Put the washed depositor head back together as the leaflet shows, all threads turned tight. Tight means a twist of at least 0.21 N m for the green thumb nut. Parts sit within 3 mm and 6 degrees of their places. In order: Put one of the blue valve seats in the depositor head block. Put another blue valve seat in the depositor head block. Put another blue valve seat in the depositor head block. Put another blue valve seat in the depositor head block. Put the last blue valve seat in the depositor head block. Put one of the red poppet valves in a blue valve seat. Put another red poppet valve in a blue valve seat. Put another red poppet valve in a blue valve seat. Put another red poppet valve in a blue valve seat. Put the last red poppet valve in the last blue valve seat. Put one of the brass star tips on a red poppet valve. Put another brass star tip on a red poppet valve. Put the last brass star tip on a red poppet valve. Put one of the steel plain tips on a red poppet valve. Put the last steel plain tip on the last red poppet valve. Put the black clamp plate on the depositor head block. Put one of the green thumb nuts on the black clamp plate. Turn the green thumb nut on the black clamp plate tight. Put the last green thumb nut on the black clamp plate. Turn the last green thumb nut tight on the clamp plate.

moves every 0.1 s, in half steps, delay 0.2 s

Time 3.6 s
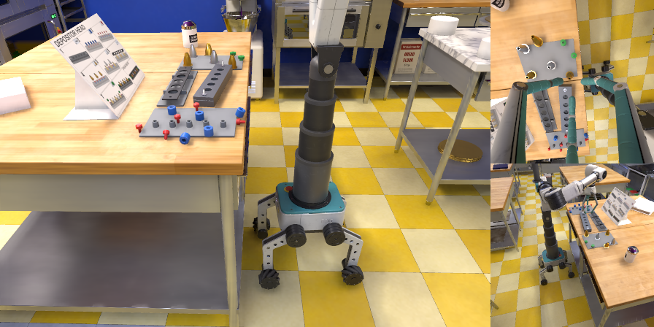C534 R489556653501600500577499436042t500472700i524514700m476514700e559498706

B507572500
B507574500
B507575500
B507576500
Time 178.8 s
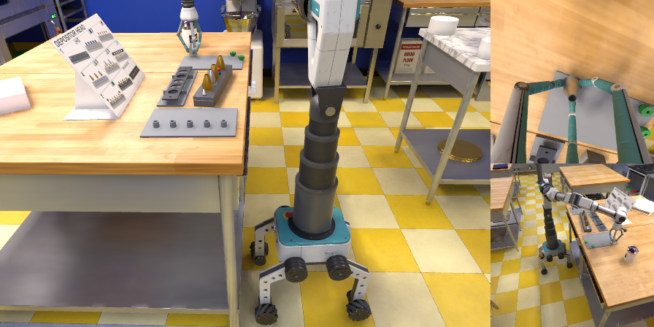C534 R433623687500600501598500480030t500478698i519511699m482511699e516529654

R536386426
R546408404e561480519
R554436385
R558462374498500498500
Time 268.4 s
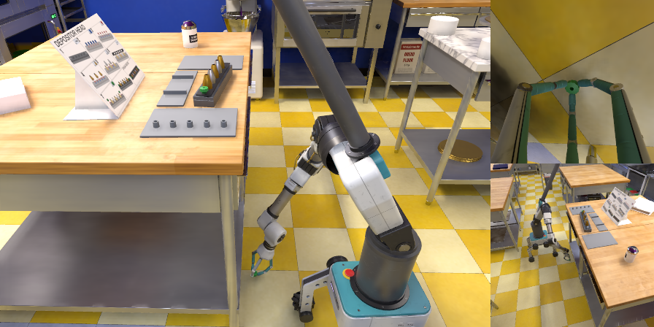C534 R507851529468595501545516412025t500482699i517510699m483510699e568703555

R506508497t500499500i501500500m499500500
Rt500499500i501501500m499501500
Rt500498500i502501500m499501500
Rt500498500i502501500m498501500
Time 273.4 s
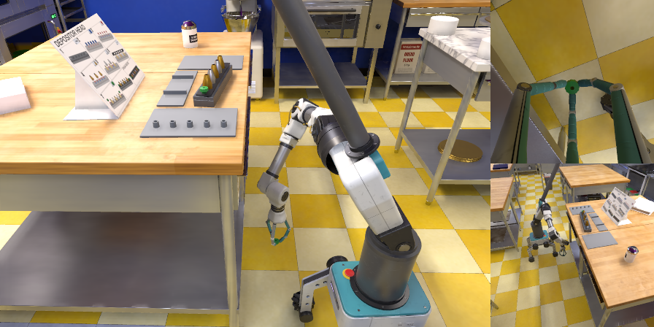C534 R532802538500600501560501420023t500481699i516509699m486509699e562658582

Ri487491495m514490495
R502496498
hold
hold
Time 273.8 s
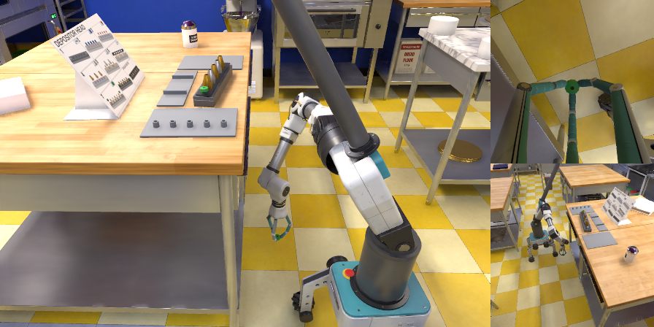C534 R533798539500600500561500421023t500481699i516509699m486508699e562653584

R500498500500498500500
hold
R500492498
R498486498e504494499
R498474498500500502500e510486499
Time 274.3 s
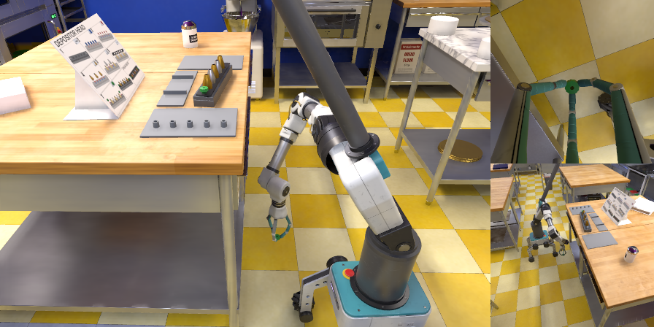C534 R533798539500600500561500421023t500481699i516509699m486508699e562653584

R496464501e516478498
R498456500e522470497
R498446498e526464496
R500436498e530458498
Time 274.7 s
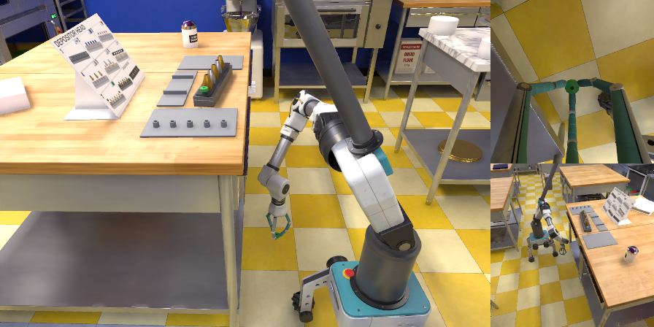C534 R532794539499600500562501421023t500481699i516509699m486508699e563651584

R500428498500500502500e530450500
R500430498m513489494e528450500
R500430498e528452498
R500436500e528456496
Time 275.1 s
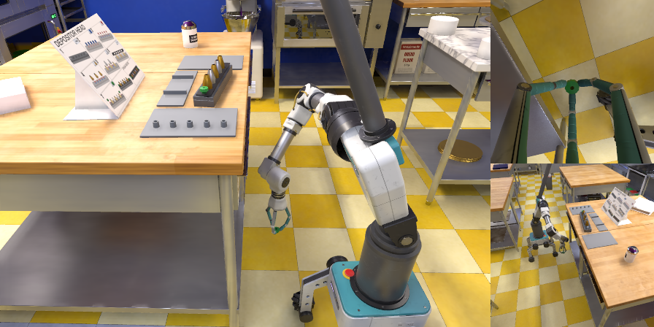C534 R531785539499600500561501421023t500481699i516509699m486508699e567644583

R500436500e528456496
R502436500e528456496
R502436498t500512496i486491494m514490494e526456496
R502440498e526460496
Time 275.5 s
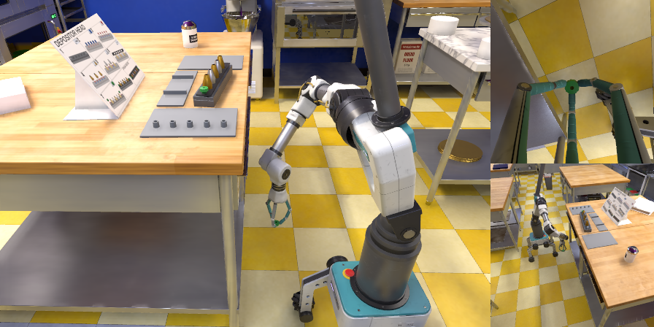C534 R531775539498600500561501421023t500481699i516509699m485508699e571636583

R502442498e523462495
R502440500t500513497i486491495m515490494e523460495
R502440500e523458495
R504438499e521456495
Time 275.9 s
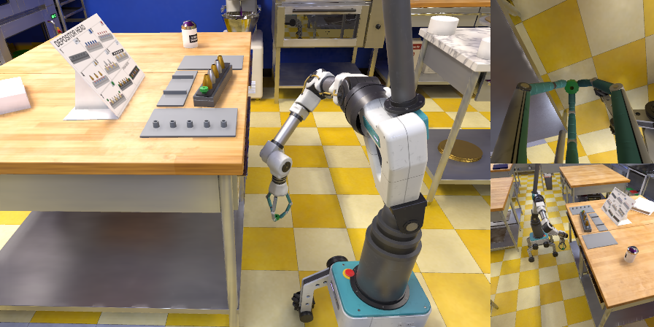C534 R531765539498600500561501421023t500481699i516509698m485508699e576629582

R502440498e521458495
R502438498e519456495
R502440498e519458495
R504442499e518458495
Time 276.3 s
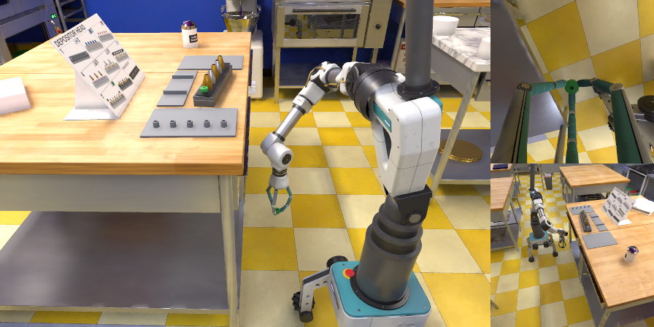C534 R531756539498600500561501421023t500481699i516509699m486508699e579621582

R504444499e518460495
R502446500e516460496
R502446498e516460496
R504446497500500498500e513460494
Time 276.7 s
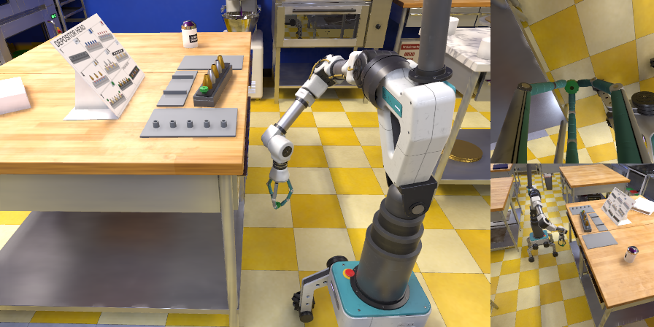C534 R531747539499600500561501421023t500481699i516509699m486508699e582614581

R504444497e515458494
R504440499e515454494
R502440500t500514496i486490495m515489494e515452494
R502436500e516450496
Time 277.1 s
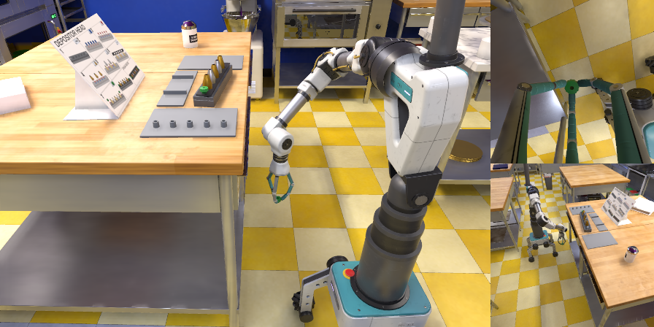C534 R532739539499600500561501421023t500481699i516509699m486508699e584608580

R502440498e514452496
R504440497e512454496
R504444497e512456496
R504444499e512456496
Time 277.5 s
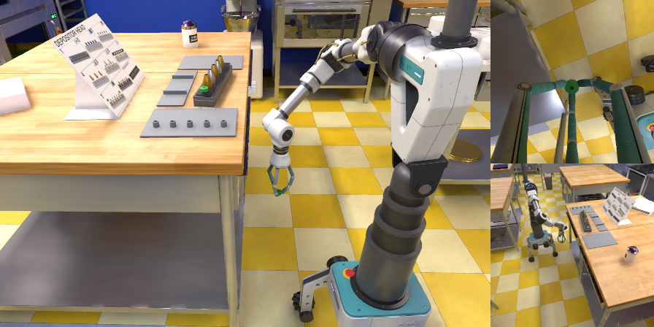C534 R532730539499600500561500421023t500481699i516509699m486508699e587600580

R504446499e510456497
R504448499e509458495
R504452497500500498500e509460493
R504458497e509464491
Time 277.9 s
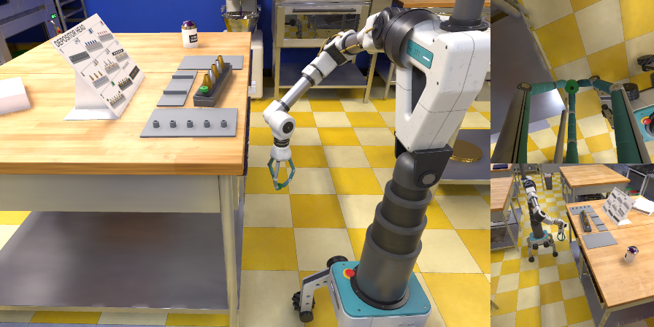C534 R532721539499600500561500421023t500481699i516509699m486508699e589593579

R504466497e507472493
R502476500e505482495
R502486500
hold
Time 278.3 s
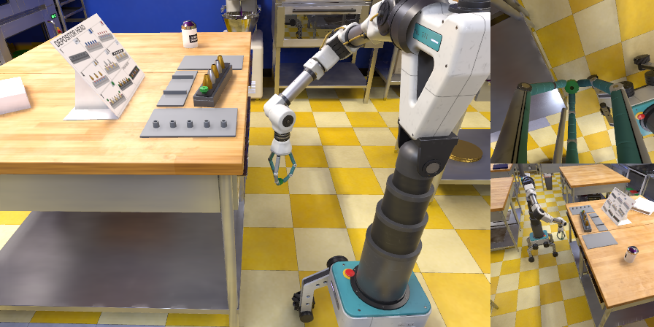C534 R533715539500600500561500421023t500481699i516509699m486508699e590587578

hold
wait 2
R502468498502498500500
R502440498502494500500
R500404498500488500500i487489495
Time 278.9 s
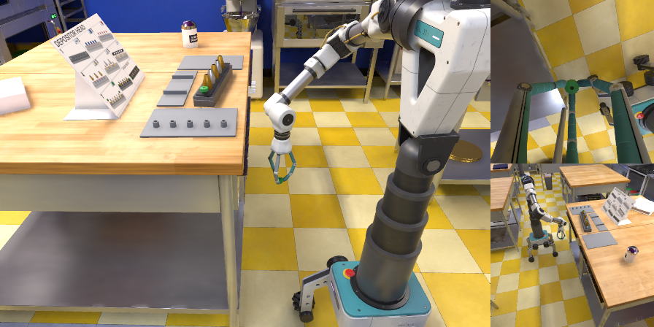C534 R533715539500600500561500421023t500481699i516509699m486508699e590586578

R502380500500484500500
R500366500500480500500
R500360498500478500500
R502358498500476500500
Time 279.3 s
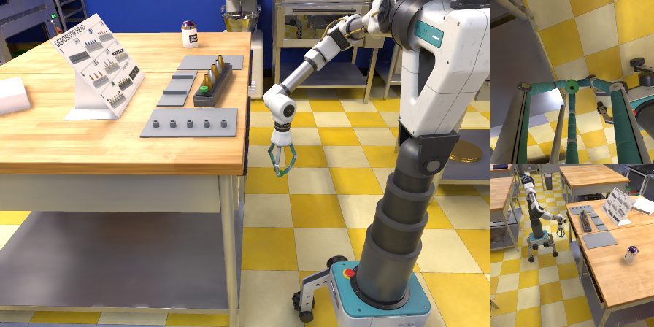C534 R533703539500600500565500424023t500481699i517508699m486508699e591578581

R502358498500476500500
R502358498500476500500
R500360498500474498500
R500360498500474498500
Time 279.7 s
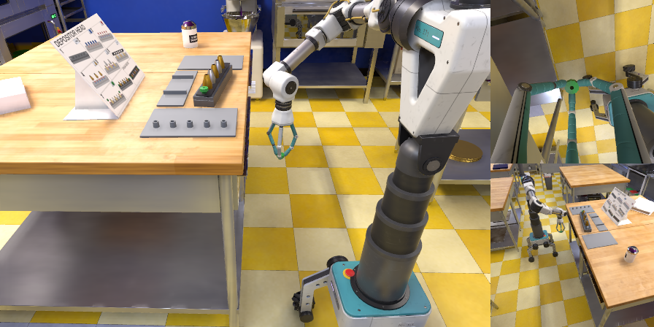C534 R532681539500600501574501433023t500481699i517508699m486508699e592562585

R500360498500474498500
R497358496500474500500
R497358496500474500500i486491495m514488494
R497358496500474500500
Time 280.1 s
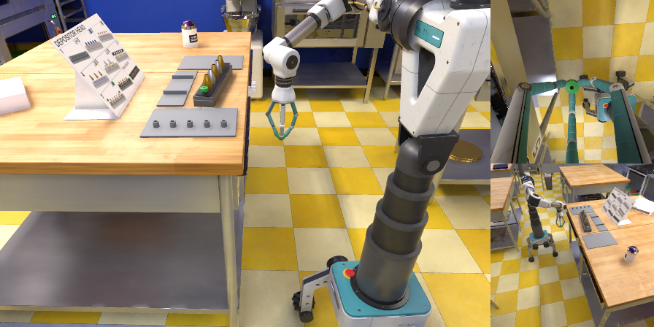C534 R532660539500600501583500444023t500481699i517508699m486508699e594546587

R498360498500474500500
R496360499500474500500
R494360499500474500500
R492360497500476498500
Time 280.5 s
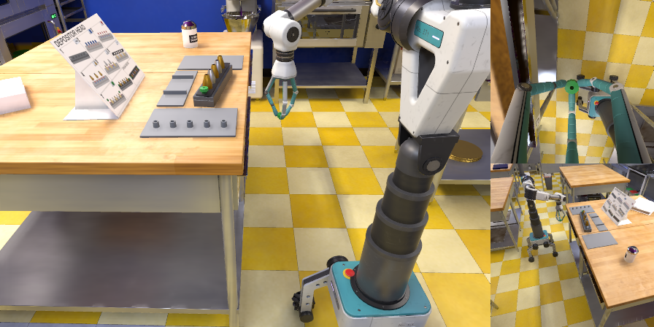C534 R531638539500600501590501456023t500481699i516508699m486507699e598531586

R492360497500478498500
R487364496500480498500
R485372496500482500500
R483392496500484500500
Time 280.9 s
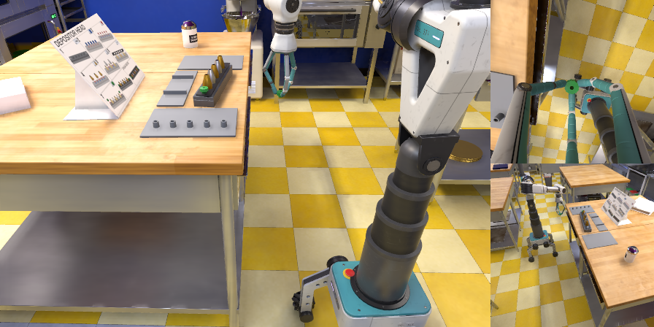C534 R530616539500600501595500469023t500481699i516508699m486507699e603521584

R486416498498488500500e502500500
R490448498
hold
R497488496
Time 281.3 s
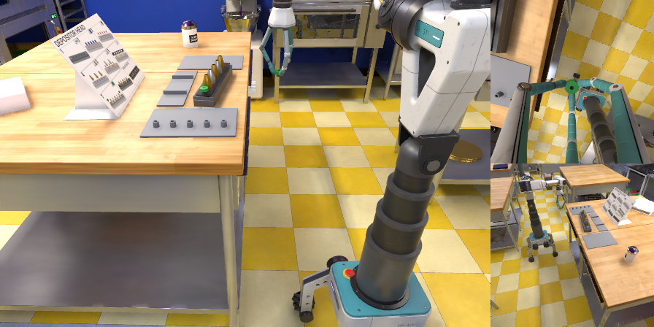C534 R527598539500600501597500477023t500481699i516508699m486507699e604518583

hold
hold
hold
hold
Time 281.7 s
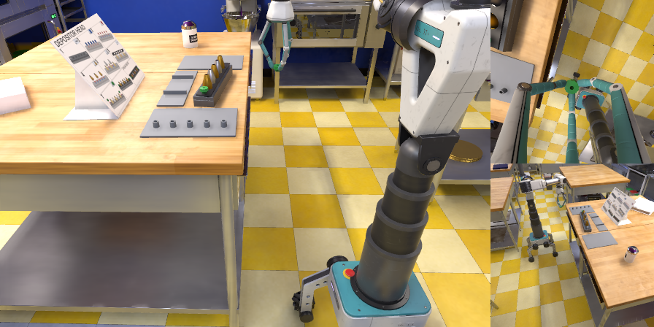C534 R527595539500600500598500479023t500481699i516508699m486507699e604519583

hold
hold
R499498496
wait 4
R501496496 B501498500
B503492500
B506483500
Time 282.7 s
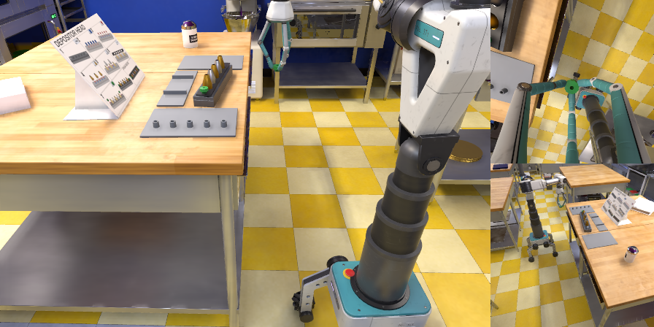C534 R526595539500600500598500479023t500481699i516508699m486507699e603519583

B509473500
R499502508500500500500 B512464500
R501502508 B515456500
B517450500
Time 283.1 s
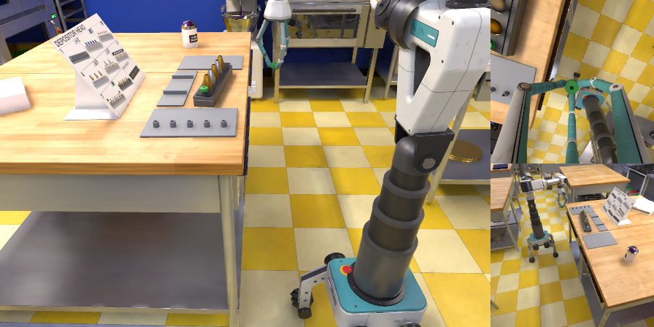C534 R524594544500600500598500479023t500481699i516508699m486507699e601519589

B519445500
B521442500
B522439500
B523437501
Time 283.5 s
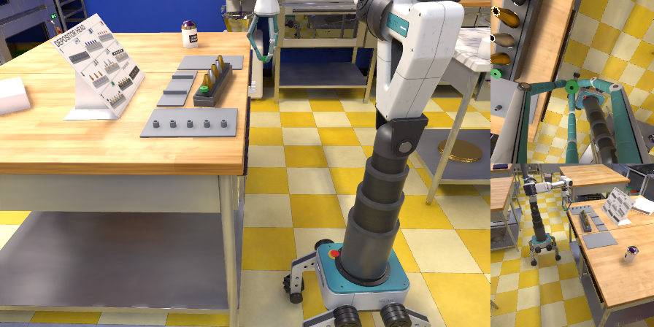C534 R516595565500600500598500479023t500481699i516508699m486507699e594519609

B523436501
B522437500
B521439500
B520443500
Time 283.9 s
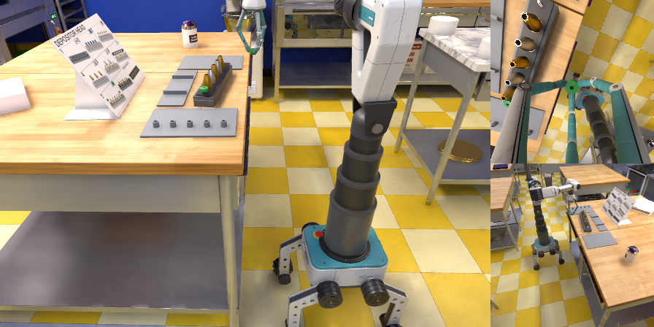C534 R506595591500600500598500479023t500481699i516508699m486507699e583519635

B518448500
B516454500
B514461500
Rt500514495i487489495m514489494 B511470500
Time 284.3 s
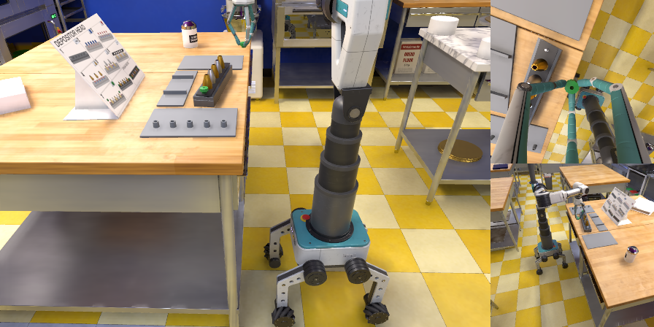C534 R497595615500600500598500479023t500481699i516508699m486507699e573519659

B508479500
B504488500
hold
hold
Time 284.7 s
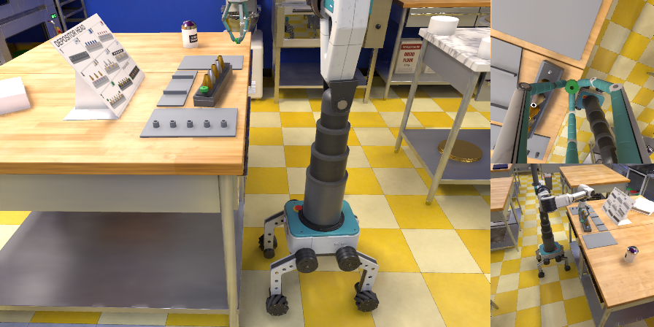C534 R491595629500600500598500479023t500481699i517508699m486508699e568519672

hold
hold
R498498500
hold
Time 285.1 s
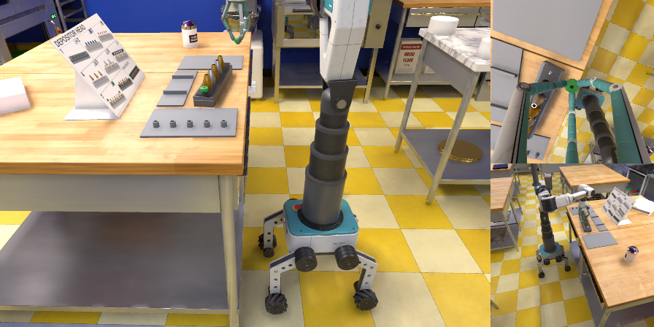C534 R491595628500600501598500479023t500481699i517508699m486508699e567519673

hold
hold
hold
Rm513488495
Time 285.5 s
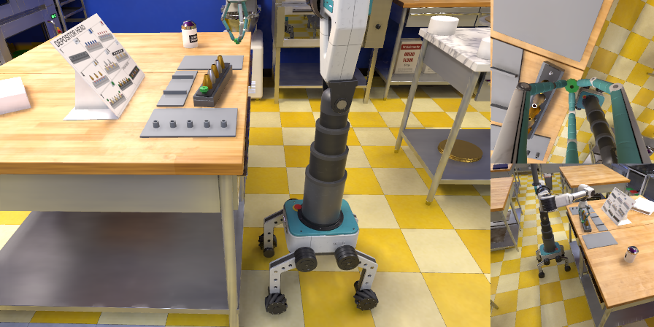C534 R491595629500600500598500479023t500481699i517508699m486508699e568519674

hold
hold
R491500495500488500500
R481502493500474500500
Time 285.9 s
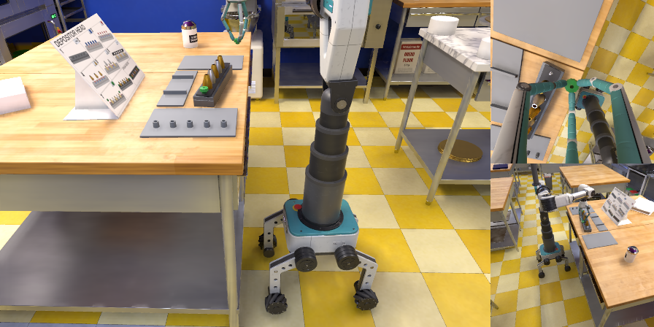C534 R491595629500600500598500479023t500481699i516508699m486507699e568519674

R472506490500462500500
R468506489500456500500
R470508488500454500500
R472506490500452500500
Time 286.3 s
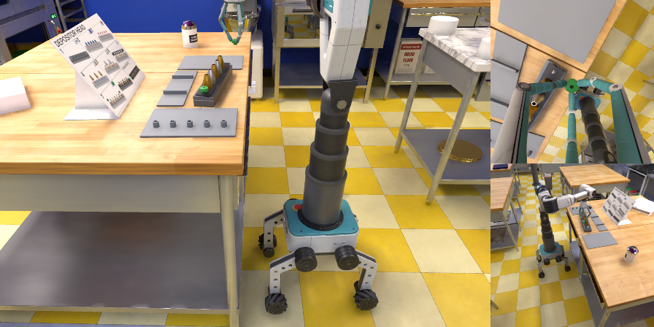C534 R488596628500600500600500492023t500480699i516508699m486507699e565522674

R474508490500452502500
R475508492500452502500
R476510491500452502500
R476510491500452500500
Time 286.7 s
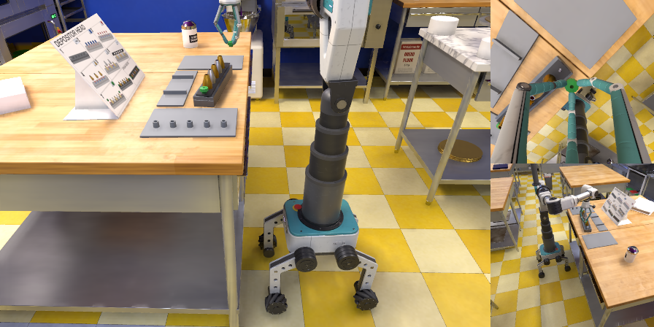C534 R484597627500600500598500518023t500480699i516508699m486507699e559525675

R478512491500452500500
R478512491500452502500
R479516493500452502500
R481518493500452502500
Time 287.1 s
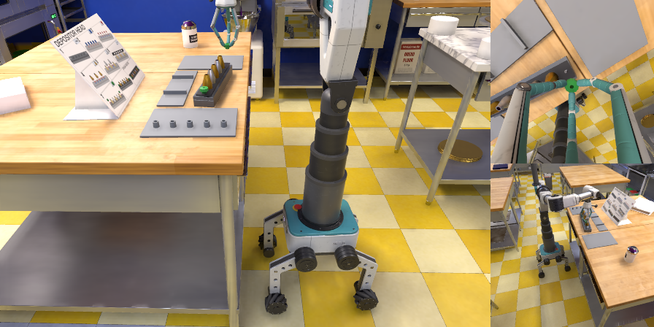C534 R480600626500600500590500543023t500480699i516508699m486507699e555521673

R483520492500452500500
R485522492500452500500
R487526494500454500500
R489530496500456500500
